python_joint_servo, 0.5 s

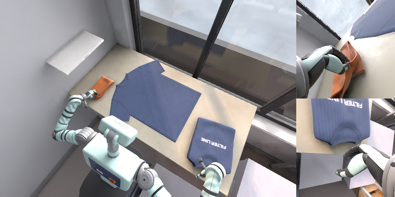R joints -57 80 94 115 158 -141 104, 272 -502 131, -50 34 -80, 55 -59 -59, 43, tips 13 12 104, 18 67 105, 3 67 105. L joints -15 54 54 130 92 -74 26, 424 475 35, 31 -1 -95, -95 3 -31, 0, tips 14 -38 100, 17 -50 103, 3 -48 102. Torso joints 88. Base. Camera 140 -255 1151, 38 25 -89, 50 -87 -3
right.servo_j([-1.001, 1.393, 1.645, 2.002, 2.755, -2.461, 1.809])
right.gripper.move(0.043)
right.move_thumb(0.013, 0.012, 0.104)
right.move_index(0.018, 0.067, 0.105)
right.move_middle(0.003, 0.067, 0.105)
left.servo_j([-0.253, 0.947, 0.938, 2.262, 1.604, -1.283, 0.452])
left.gripper.move(0.000)
left.move_thumb(0.014, -0.038, 0.100)
left.move_index(0.017, -0.050, 0.103)
left.move_middle(0.003, -0.048, 0.102)
torso.move(0.088)
base.move(0.000, 0.000, 0.000)

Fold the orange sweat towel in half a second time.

right.gripper.move(0.042)
left.servo_j([-0.267, 0.933, 0.950, 2.270, 1.613, -1.283, 0.440])
left.move_thumb(0.017, -0.062, 0.085)
left.move_index(0.016, -0.027, 0.093)
left.move_middle(0.004, -0.040, 0.099)
